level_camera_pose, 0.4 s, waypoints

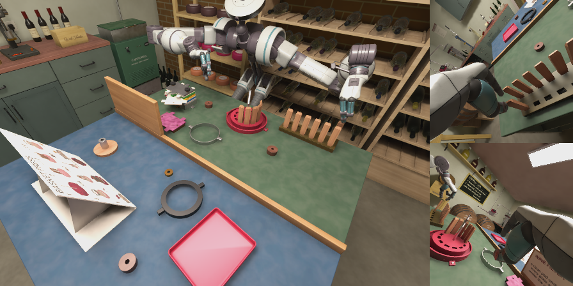R -34 465 1041, 23 70 -67, 22 -71 -67, 24, tips 21 27 153, 22 89 154, 8 54 93. L 561 505 726, 19 96 -20, 53 7 84, 8, tips 22 -38 153, 24 -79 155, 9 -54 92. Base. Camera 660, 1 67 74, 100 -1 0
R492616510523570433522429433024t500500500i500500500m500500500 L640626432519596480553507584008t500500500i500500500m500500500 B500500500

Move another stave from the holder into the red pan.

R492616510523570433522429433023 L640632432520596479553507585007t500499500
